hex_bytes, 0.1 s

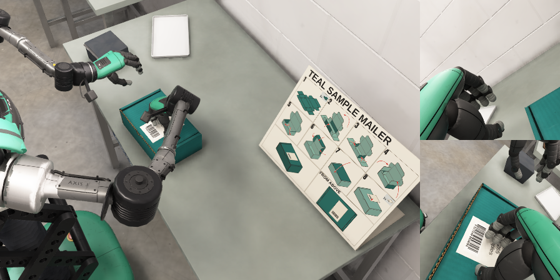R -153 1028 838, -6 100 -6, -55 1 83, 42, tips 15 18 124, 21 75 125, 4 75 125, -12 76 122, -27 78 109. L -245 976 1003, 46 82 34, -67 58 -47, 32, tips 15 -23 124, 20 -69 125, 4 -70 126, -13 -70 122, -27 -73 109. Base. Camera 1947, -1 79 61, 100 1 0

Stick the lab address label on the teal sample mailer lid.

7F47FE82E8008008008FC800800800800800800800800800800800800800800800800800800800800800AC3800800800800800800800800800800800800800800800800800800
